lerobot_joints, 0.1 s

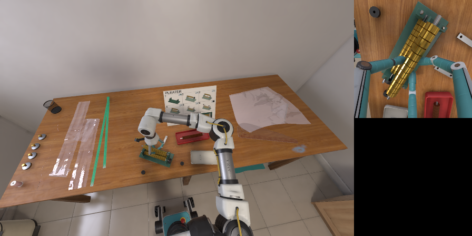R joints 109 18 -94 87 -80 90 -81, 527 54 920, 0 0 -100, 87 -50 0, 25, tips 0 -23 203, 14 7 199, -16 7 199. Torso joints 250. Camera 165 -17 1763, 56 -12 -82, -20 -98 0
{"j1.pos": 108.6, "j2.pos": 17.6, "j3.pos": -93.8, "j4.pos": 87.2, "j5.pos": -79.6, "j6.pos": 90.4, "j7.pos": -80.7, "grip.pos": 14, "thumb_x.pos": 0.0, "thumb_y.pos": -23.1, "thumb_z.pos": 202.6, "index_x.pos": 13.9, "index_y.pos": 7.4, "index_z.pos": 199.1, "middle_x.pos": -15.8, "middle_y.pos": 7.5, "middle_z.pos": 198.7, "t1.pos": 249.5}

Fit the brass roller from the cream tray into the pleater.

{"j1.pos": 108.2, "j2.pos": 17.4, "j3.pos": -94.0, "j4.pos": 87.2, "j5.pos": -80.1, "j6.pos": 89.6, "j7.pos": -80.0, "grip.pos": 6, "thumb_x.pos": 0.0, "thumb_y.pos": -14.3, "thumb_z.pos": 200.8, "index_x.pos": 10.9, "index_y.pos": 0.7, "index_z.pos": 197.1, "middle_x.pos": -12.8, "middle_y.pos": 1.6, "middle_z.pos": 196.8, "t1.pos": 249.6}
